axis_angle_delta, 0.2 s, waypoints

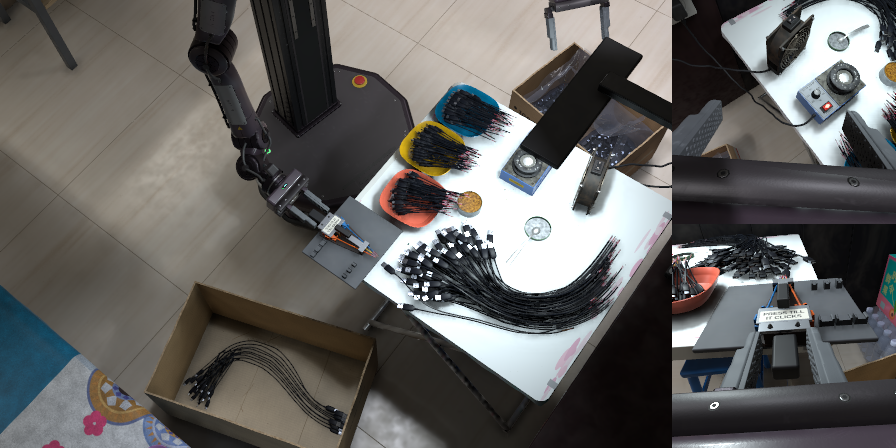R 343 -303 22, 96 19 -19, 20 -98 1, 40. L 521 357 282, 60 -34 -72, -49 -87 0, 110. Base. Camera 1133 -769 1794, -38 24 -89, 65 75 -7

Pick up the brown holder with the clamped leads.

right position: 0.0 0.0 0.0; rotation: -0.09 0.07 -0.99 0.2; gripper: 0.0
left position: 0.0 0.0 0.0
